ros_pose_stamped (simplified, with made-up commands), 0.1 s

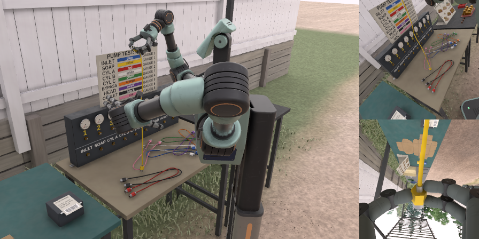R 416 -339 680, 55 59 -60, -79 59 -15, 12, tips 0 -16 129, 12 13 130, -12 13 130. L 350 98 553, 4 -94 -34, -91 11 -40, 126, tips 0 102 126, 12 -103 129, -12 -103 129. Base. Camera 186 1071 981, 1 -91 -42, -100 -2 3
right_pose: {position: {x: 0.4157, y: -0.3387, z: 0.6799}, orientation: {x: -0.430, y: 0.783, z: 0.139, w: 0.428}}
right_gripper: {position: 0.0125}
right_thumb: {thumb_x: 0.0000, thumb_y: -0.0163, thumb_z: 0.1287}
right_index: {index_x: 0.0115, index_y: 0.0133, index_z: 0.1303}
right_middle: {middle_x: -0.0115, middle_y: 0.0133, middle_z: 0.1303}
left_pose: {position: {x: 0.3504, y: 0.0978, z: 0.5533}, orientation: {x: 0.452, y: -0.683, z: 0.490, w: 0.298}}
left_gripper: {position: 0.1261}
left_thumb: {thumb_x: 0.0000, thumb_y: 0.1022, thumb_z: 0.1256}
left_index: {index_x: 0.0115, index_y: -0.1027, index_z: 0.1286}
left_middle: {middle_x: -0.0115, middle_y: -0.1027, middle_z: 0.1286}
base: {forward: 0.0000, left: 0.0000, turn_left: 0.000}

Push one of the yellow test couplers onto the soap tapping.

right_pose: {position: {x: 0.4374, y: -0.3276, z: 0.6210}, orientation: {x: -0.407, y: 0.825, z: 0.123, w: 0.372}}
right_gripper: {position: 0.0002}
right_thumb: {thumb_x: 0.0000, thumb_y: -0.0024, thumb_z: 0.1200}
right_index: {index_x: 0.0115, index_y: 0.0015, index_z: 0.1236}
right_middle: {middle_x: -0.0115, middle_y: 0.0014, middle_z: 0.1236}
left_pose: {position: {x: 0.3508, y: 0.0980, z: 0.5531}, orientation: {x: 0.452, y: -0.683, z: 0.490, w: 0.298}}
left_thumb: {thumb_x: 0.0000, thumb_y: 0.1019, thumb_z: 0.1253}
left_index: {index_x: 0.0115, index_y: -0.1026, index_z: 0.1284}
left_middle: {middle_x: -0.0115, middle_y: -0.1026, middle_z: 0.1284}
base: {forward: -0.0003, left: -0.0001, turn_left: 0.000}
